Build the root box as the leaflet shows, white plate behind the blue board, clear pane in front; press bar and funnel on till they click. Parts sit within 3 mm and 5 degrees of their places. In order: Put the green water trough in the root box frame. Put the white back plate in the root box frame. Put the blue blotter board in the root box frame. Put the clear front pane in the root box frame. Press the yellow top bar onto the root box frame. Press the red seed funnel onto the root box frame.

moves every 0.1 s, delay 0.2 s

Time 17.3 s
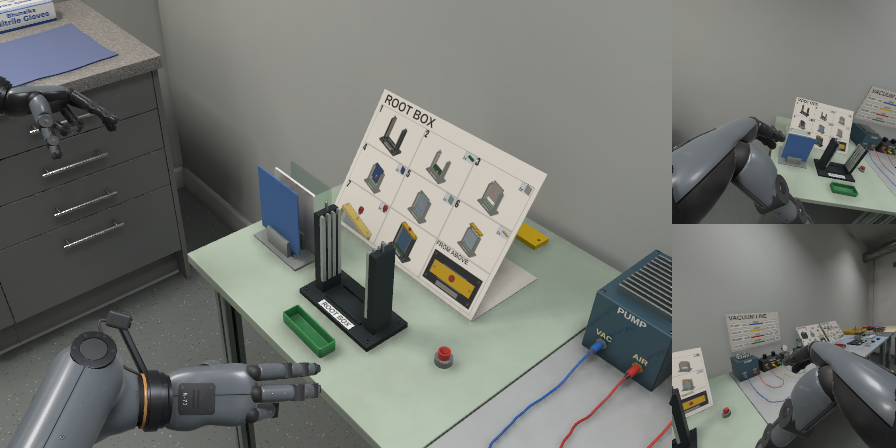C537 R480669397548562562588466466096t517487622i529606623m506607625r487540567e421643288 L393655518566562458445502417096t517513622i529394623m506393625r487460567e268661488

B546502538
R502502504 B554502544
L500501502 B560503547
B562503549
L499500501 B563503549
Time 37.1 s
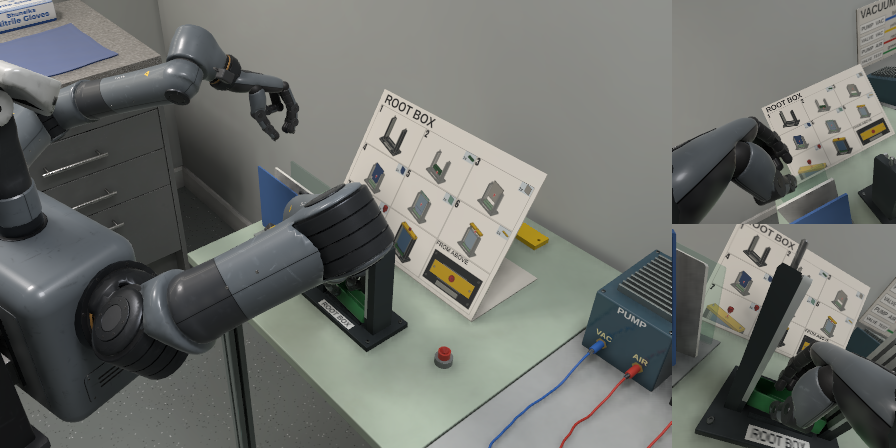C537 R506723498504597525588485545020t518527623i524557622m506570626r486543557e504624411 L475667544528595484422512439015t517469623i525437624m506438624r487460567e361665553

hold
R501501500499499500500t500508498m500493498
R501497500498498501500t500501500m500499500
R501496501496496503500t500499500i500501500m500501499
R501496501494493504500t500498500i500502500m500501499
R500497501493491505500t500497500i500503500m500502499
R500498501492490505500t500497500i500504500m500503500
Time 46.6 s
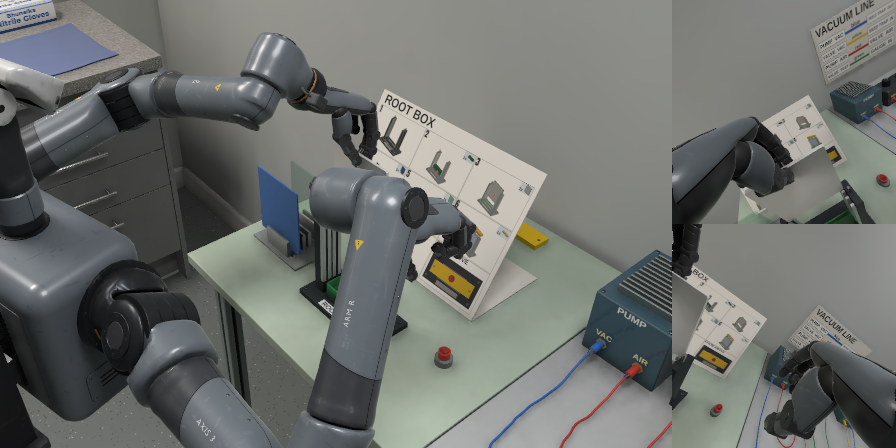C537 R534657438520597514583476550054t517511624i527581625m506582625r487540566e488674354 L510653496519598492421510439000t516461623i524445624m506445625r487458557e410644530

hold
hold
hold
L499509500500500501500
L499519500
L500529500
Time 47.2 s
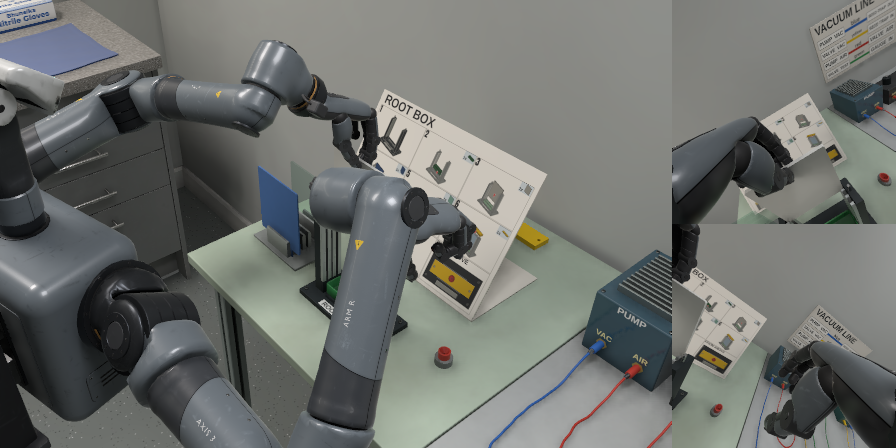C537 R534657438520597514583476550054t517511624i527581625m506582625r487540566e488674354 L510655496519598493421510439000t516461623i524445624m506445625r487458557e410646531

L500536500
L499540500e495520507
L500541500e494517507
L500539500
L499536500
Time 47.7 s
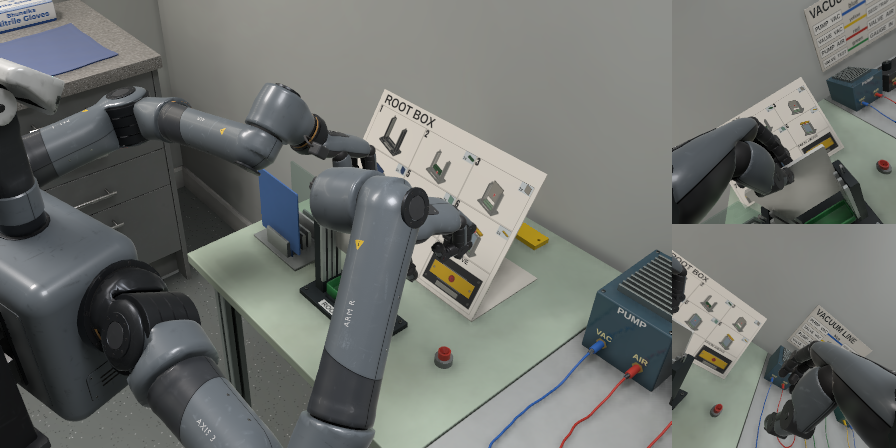C537 R534657438520597514583476550054t517511624i527581625m506582625r487540566e488674354 L510673496518598493421510439000t516461623i524445624m506445625r487458557e409654533

L499528500
L500518500
L500508500
L499502500
hold
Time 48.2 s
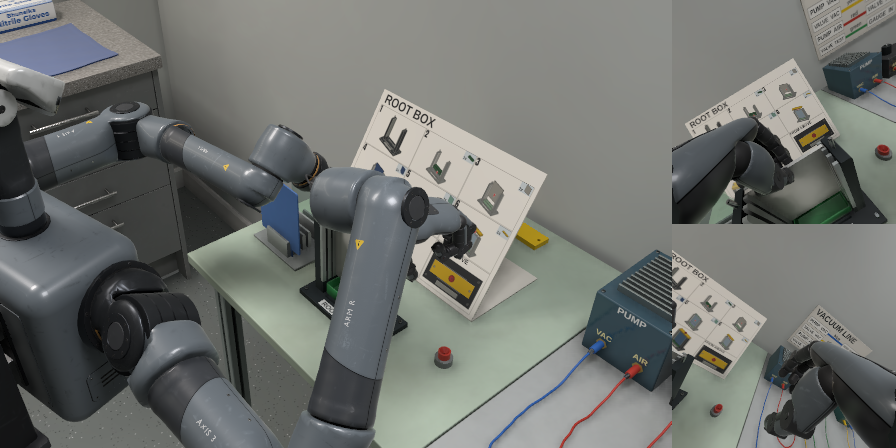C537 R534657438520597514583476550054t517511624i527581625m506582625r487540566e488674354 L511689496518598492421510439000t516461623i524445624m506445625r487458557e407662535

hold
Lt503481492i499510496m500510495
L500499500t501493498i500503499m500503499
L500498500t500501500i500499500m500499500
L499496500t500501500i500499500m500499500
L499489500t500501500i500498500m500498500
L498481501t500502500i500498500
L492477508t500505500i501495500m500494500r500501501
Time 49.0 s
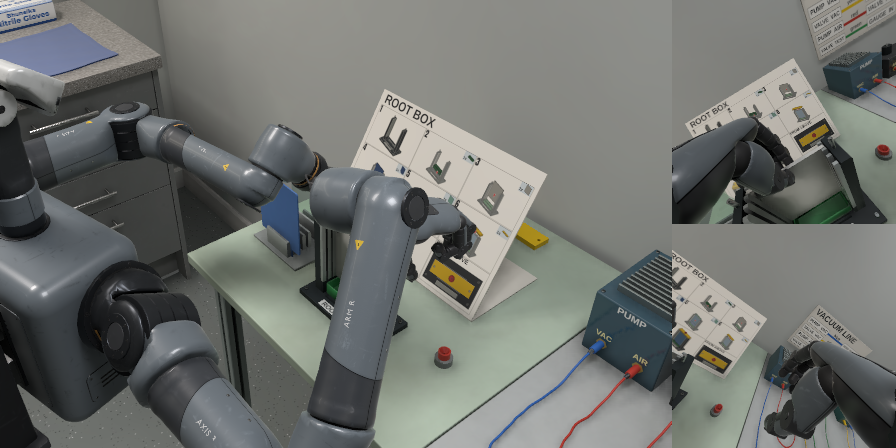C537 R534657438520597514583476550054t517511624i527581625m506582625r487540566e488674354 L510688496518598492421510439003t516463624i524443625m506443625r487458557e407662535

L484477516498501500500t500508500i501493500m500492499r500501505
L474480526496501499500r500502506e473498521
L466484534495500499500r500501506e463500525
L463490538495500499500r500500505
L463495540495500499500
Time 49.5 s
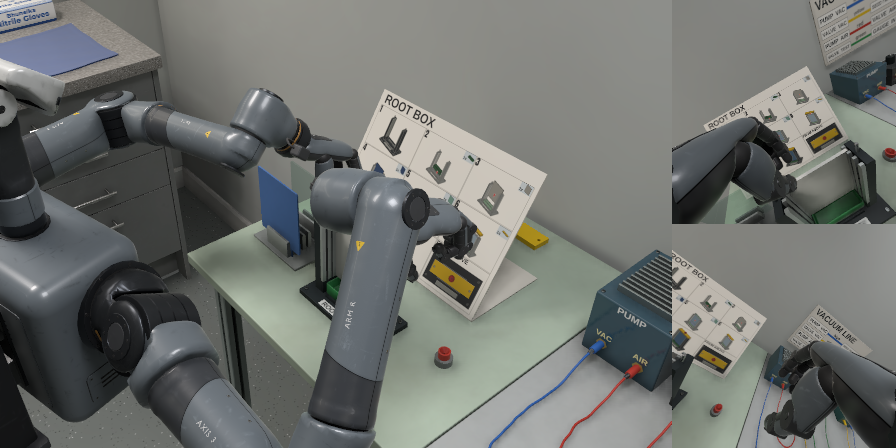C537 R534657438520597514583476550054t517511624i527581625m506582625r487540566e488674354 L502676504519598489421508440019t516471624i525436625m506435624r487460562e400660540

L465501541496499498500r500500502
L467506541497499497500
L467509541497499497500
L468510540497499498500
L474514533497499498500
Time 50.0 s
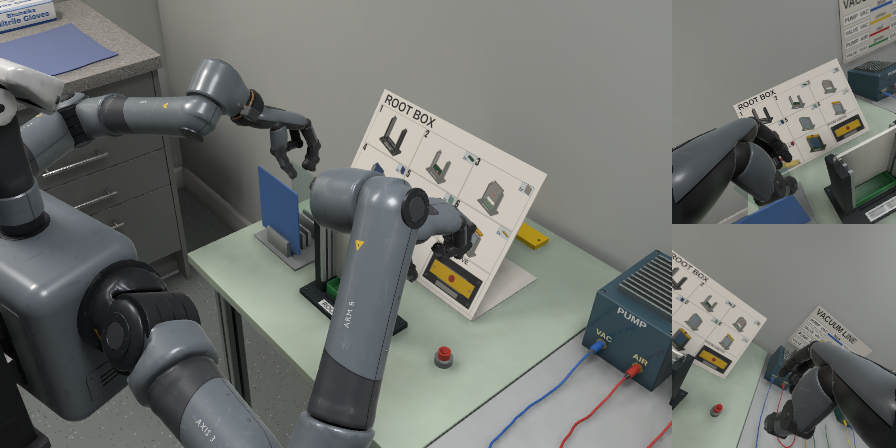C537 R534657438520597514583476550054t517511624i527581625m506582625r487540566e488674354 L483676527524595482422508438020t516471624i525435625m506435624r487460566e375666551

L482518523498499498500
L491524511e482510498
L498527503e490510498
L500524501e495509498
L500517500
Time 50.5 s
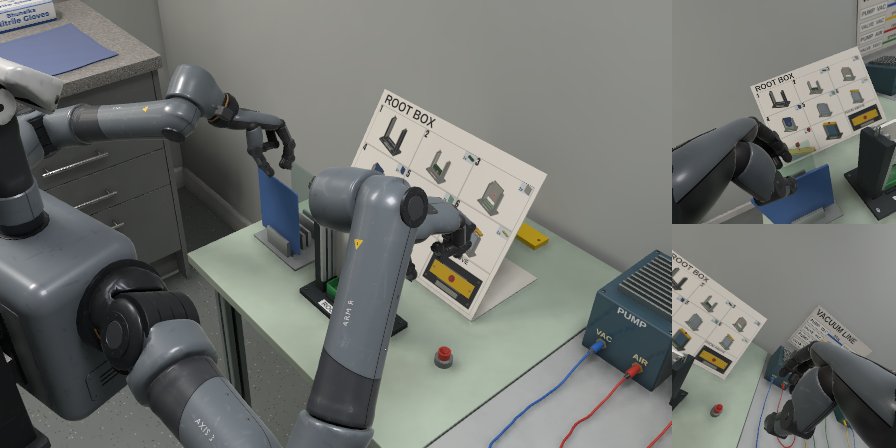C537 R533657438520597514583476550054t517511624i527581625m506582625r487540566e488674354 L473686540527594479423508437020t516471624i525435625m506435624r487460566e356673552

L500509500
hold
hold
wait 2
L500501499499500500500t501495500i500505500m500504500
L500502499
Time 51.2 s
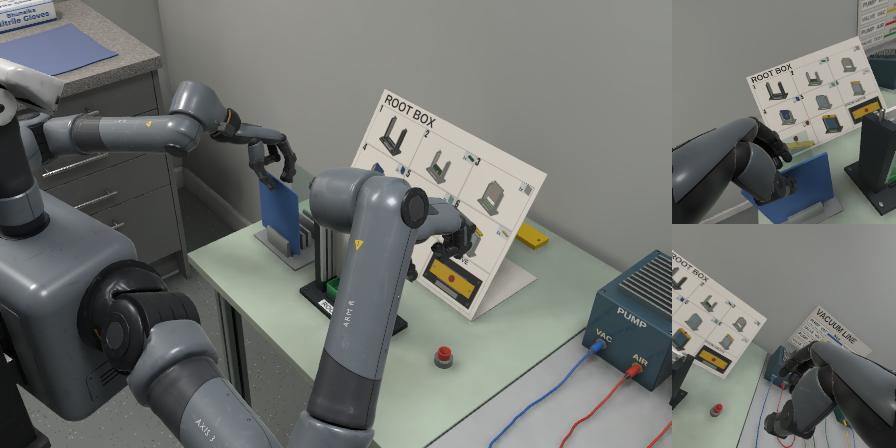C537 R534657438520597514583476550054t517511624i527581625m506582625r487540566e488674354 L473692540527594479423508437020t516471624i525435625m506435624r487460566e355676551

Lt500495500i500505500m500504500
Lt500495500i500505500m500504500
Lt500495500i500505500m500504500
Lt500495500i499505500m500505500
Lt500495500i499506500m500505500
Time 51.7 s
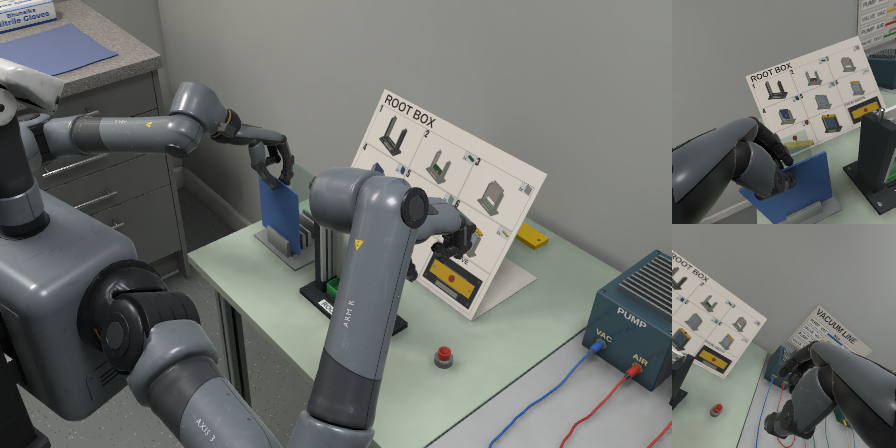C537 R534657438520597514583476550054t517511624i527581625m506582625r487540566e488674354 L473692539527594478423507437007t517464624i524442625m506440624r487460566e355677551

Lt500497500i500503500m500505500
Lt500500499i500501499m500505500
Lt501489496i499506497m500503498r500500499
Lt503479492i499511496m500506496r500500497
L500499500t504472488i499514495m500509494
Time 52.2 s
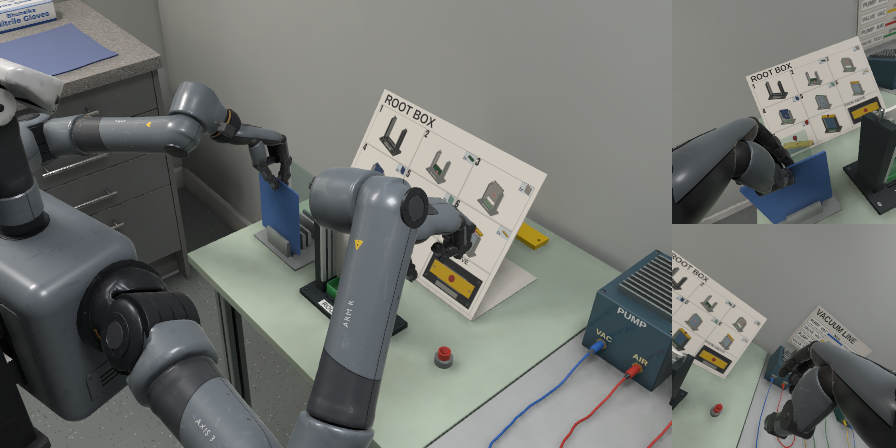C537 R534657438520597514583476550054t517511624i527581625m506582625r487540566e488674354 L473692539527594478423507437000t517463624i524446625m506446625r487460566e355677551

L500489500i499514494m500510494r500500497
L500478500i499515494m500511494r500500497
L502469499r500500497
L507465496501500500500r500500497
L518465491502500499500
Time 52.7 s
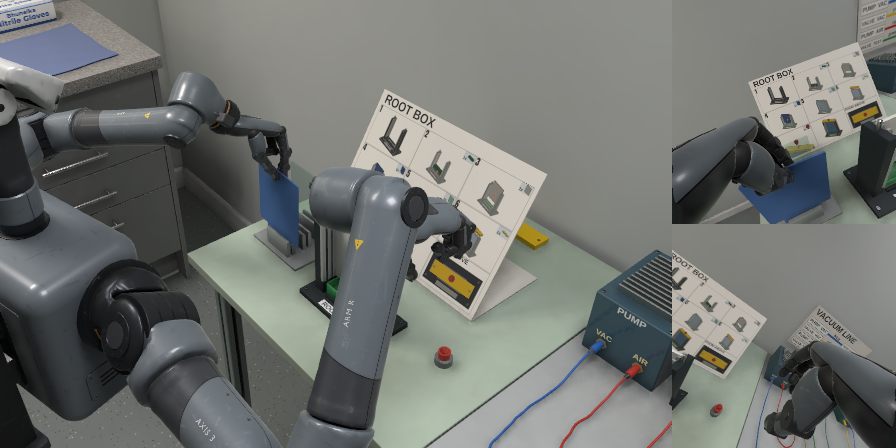C537 R534657438520597514583476550054t517511624i527581625m506582625r487540566e488674354 L473688539527594478423507437000t516460623i524447625m506446624r487460562e356675552

L528469486503500498500r500499497
L534471483505499497500
L535471479505499497500
L533470476504499498500r500499499e539478492
L530470472503500498500e537477490
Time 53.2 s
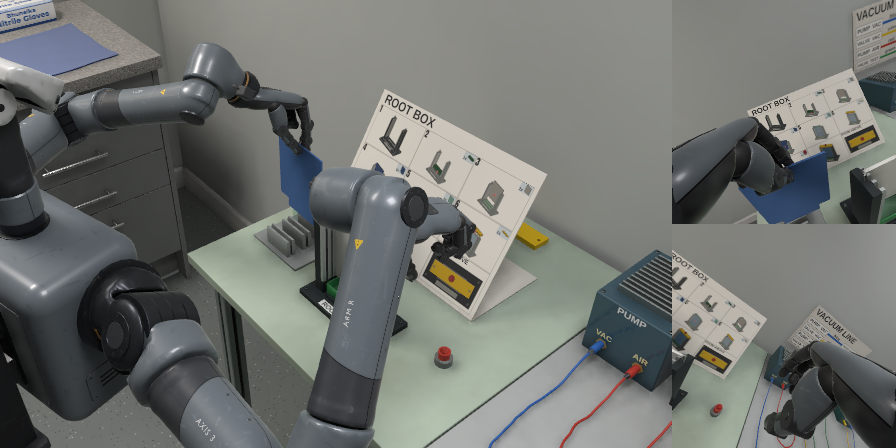C537 R534657438520597514583476550054t517511624i527581625m506582625r487540566e488674354 L486668533530594483424513437000t516460623i524447625m506446624r487459558e371666552

L527470468502500498500e535477487
L523471466
L521471464501501499500
L520472463500501500500
L516475461497501501500
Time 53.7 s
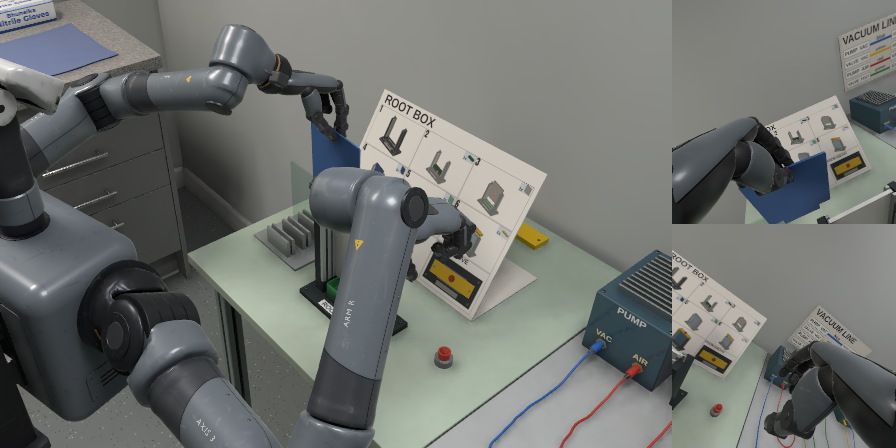C537 R534657438520597514583476550054t517511624i527581625m506582625r487540566e488674354 L502652516532594487424517437000t516460623i524447625m506446624r487458557e392654545

L513479460494501503500
L508487468494500503500
L504493478494500503500
L501496489
hold
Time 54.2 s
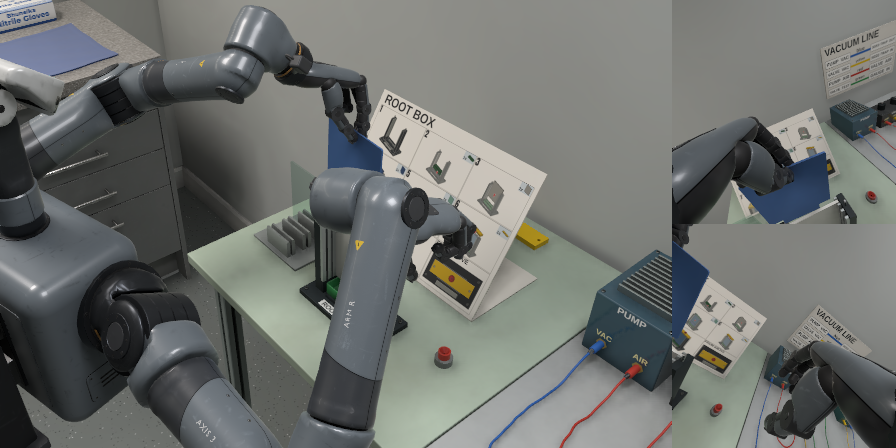C537 R534657438520597514583476550054t517511624i527581625m506582625r487540566e488674354 L508642496528594480423509437000t516460623i524447625m506446624r487458557e406644534

hold
hold
hold
L499506500499500498500
L498513500498499496500
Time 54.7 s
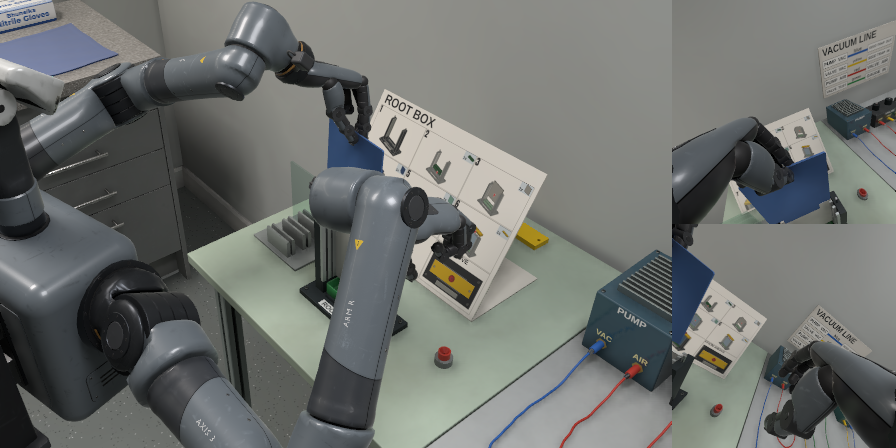C537 R534657438520597514583476550054t517511624i527581625m506582625r487540566e488674354 L509641494527594478423507437000t516460623i524447625m506446624r487458557e408643532

L498516501e492510509
L498516501499500498500
L499515499
L500512499
L500506500
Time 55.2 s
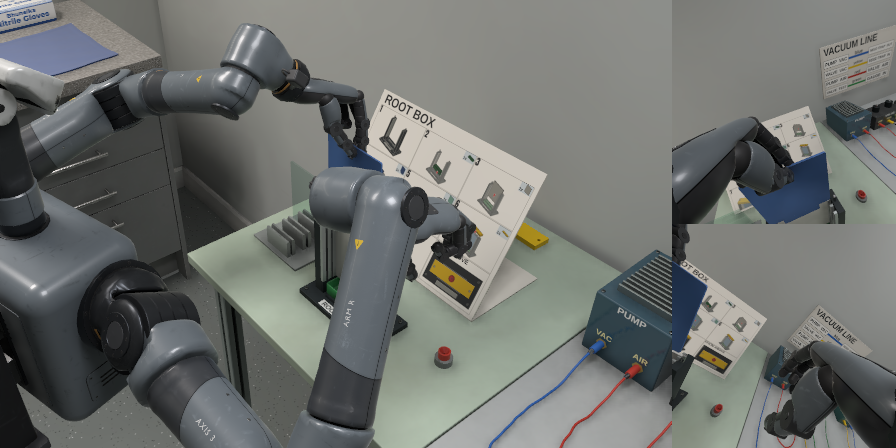C537 R534657438520597514583476550054t517511624i527581625m506582625r487540566e488674354 L508648494531592476423509436000t516460623i524447625m506446624r487458557e405647535

hold
hold
L499500500
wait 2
L500504500
L500508499
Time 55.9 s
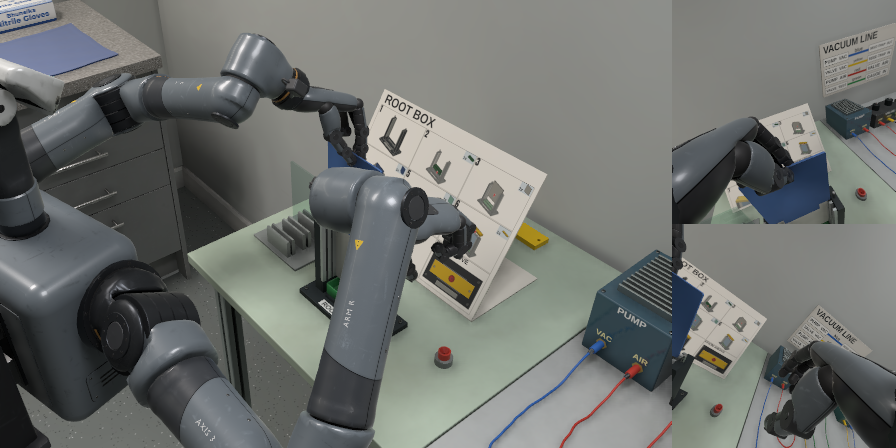C537 R534657438520597514583476550054t517511624i527581625m506582625r487540566e488674354 L508651494531592476423509436000t516460623i524447625m506446624r487458557e405650536

L500509499
L500508499
L500505499500499500500
hold
L500500500
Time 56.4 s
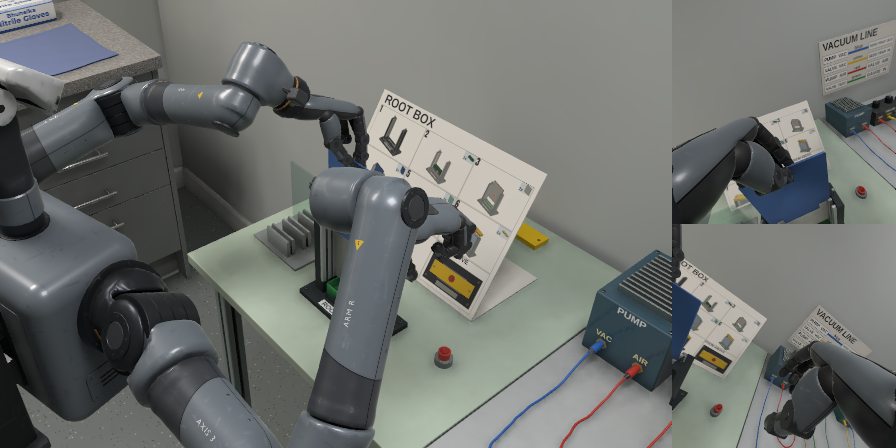C537 R534657438520597514583476550054t517511624i527581625m506582625r487540566e488674354 L508654494531592476423509436000t516460623i524447625m506446624r487458557e405652537

hold
L500501500
L500510500
L500521500
L500532501
L499539501
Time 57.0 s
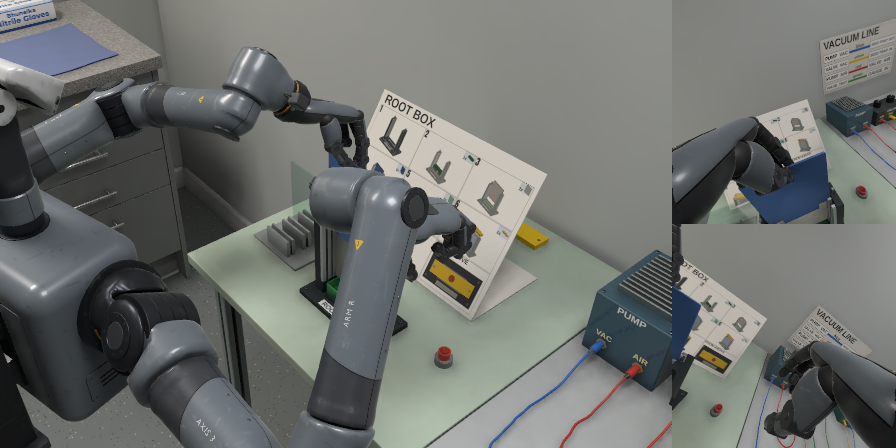C537 R534657438520597514583476550054t517511624i527581625m506582625r487540566e488674354 L508657493531592476424509436000t516460623i524447625m506446624r487458557e405653537

L499542500
L500540500e495518503
L500531500
L500521500
L500510500
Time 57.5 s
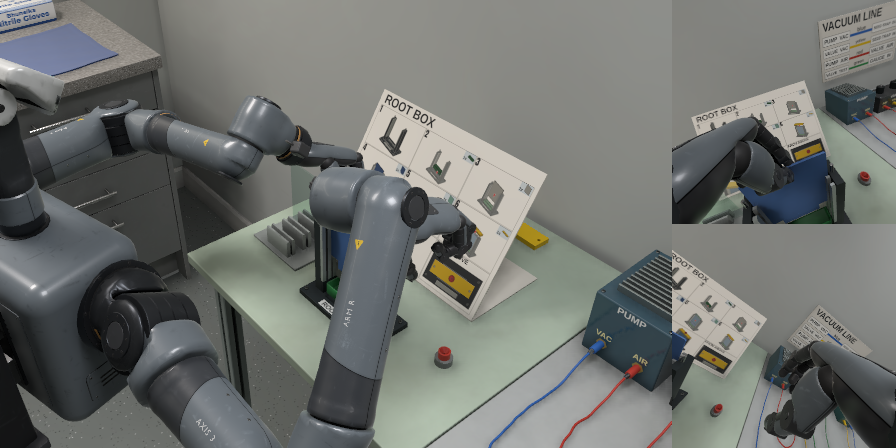C537 R534657438520597514583476550054t517511624i527581625m506582625r487540566e488674354 L508677494531592476424509436000t516460623i524447625m506446624r487458557e402664539

L501502500
hold
hold
Lt500499500i500496501m500495500
Lt500499500i500495501
Lt500499500i500495501m500495500
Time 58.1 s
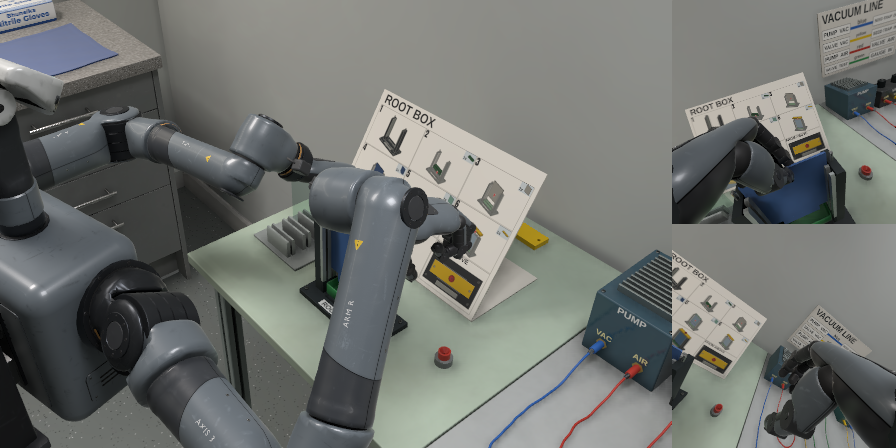C537 R533657438520597514583476550054t517511624i527581625m506582625r487540566e488674354 L508683494531592476424509436000t516460623i524447625m506446624r487458557e401667539

Li500495500m500495499
Li500495500m500495499
Li500495500m500494499
Li501494500m500493501
Li501494500m500492501
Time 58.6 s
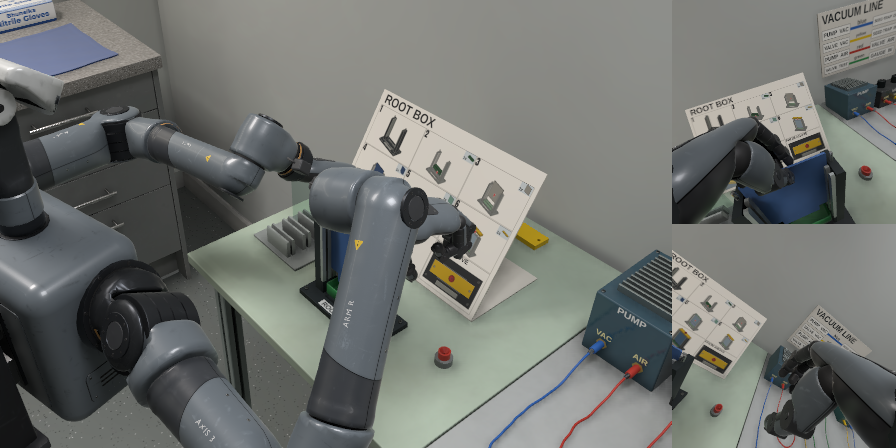C537 R534657438520597514583476550054t517511624i527581625m506582625r487540566e488674354 L508683494531592476424509436006t516462624i525440626m506439623r487458557e401666539

Li501492500m500492501
Li500495501m500495501
hold
hold
L500505500
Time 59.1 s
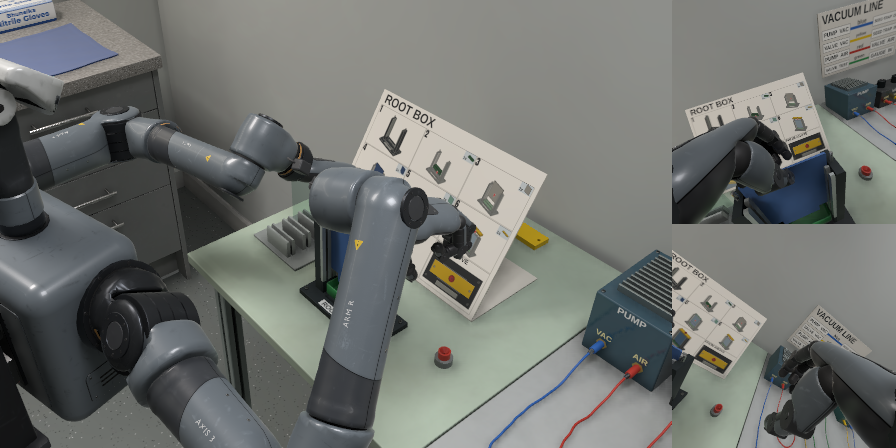C537 R533657438520597514583476550054t517511624i527581625m506582625r487540566e488674354 L508683494531592476424509436017t516462624i526429626m506427624r487458557e401666539

L500509500
L500511501
L500512501
L500511501
L500509500
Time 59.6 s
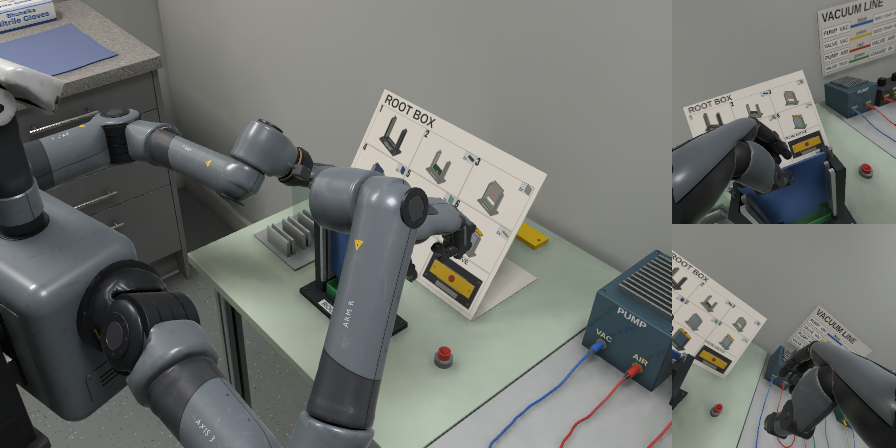C537 R533657438520597514583476550054t517511624i527581625m506582625r487540566e488674354 L508685494531592476424509436017t516462624i526429627m506427624r487458557e401668539

hold
hold
hold
Lt501512499i500505498m500507500r500502510
Lt501517499i500503498m500505500
